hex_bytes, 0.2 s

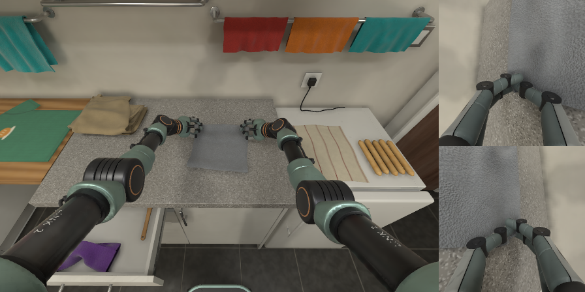R 111 649 635, -50 60 63, 1 -72 70, 0, tips 0 -5 144, 12 -3 144, -12 9 148. L -93 647 650, 50 60 62, -1 72 -69, 0, tips 0 8 143, 12 10 141, -12 -4 146. Base. Head 0 50. Camera 837, 0 77 64, 100 0 0

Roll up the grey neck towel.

8027FD7F3800800800FFF800800800800800800800800800800800800800800800FFF800800800800800800800800800800800800800800
